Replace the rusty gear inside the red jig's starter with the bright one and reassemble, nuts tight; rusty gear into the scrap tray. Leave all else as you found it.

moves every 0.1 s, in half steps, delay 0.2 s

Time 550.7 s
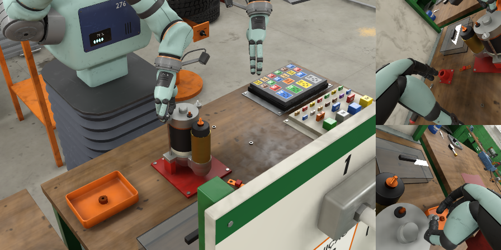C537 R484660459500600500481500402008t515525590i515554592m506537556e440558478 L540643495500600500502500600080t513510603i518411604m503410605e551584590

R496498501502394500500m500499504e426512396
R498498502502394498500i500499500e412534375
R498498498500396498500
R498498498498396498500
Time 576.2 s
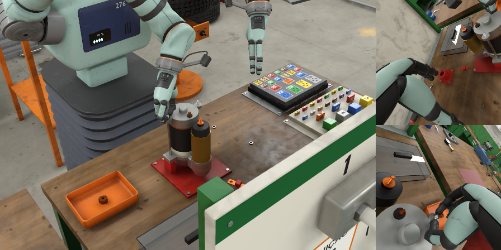C537 R484661459500600500459500409006t515525590i515550592m506537554e444562479 L539643496500600500502500600080t513510603i518411604m503410605e551584590

R498494502500416500500i500501500m500500505e459482458
R496496501500398498500m500500505
R496498499500394498500
R498498502500396500500
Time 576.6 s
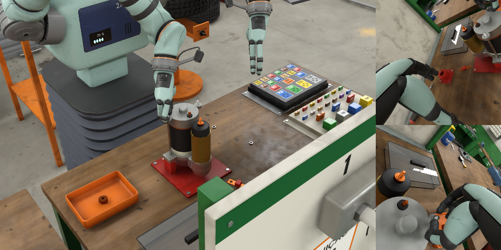C537 R484660459499600500502500400006t515526590i515553592m506537559e436559471 L539643496500600500502500600080t513510603i518411604m503410605e551584590

R500498502502396500500
R498498500502396500500
R496498497500396498500
R496496497500394498500e436520453
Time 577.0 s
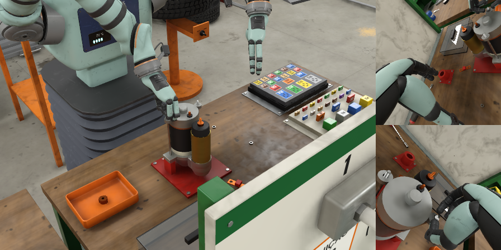C537 R484661460499600500573501431006t515526590i515553592m506537562e420562453 L539643495500600500502500600080t513510603i518411604m503410605e551584590

R498498500500394498500m500500501
R500498500500396498500
R502496500500396498500e551476544
R504496501500396500500e552500524
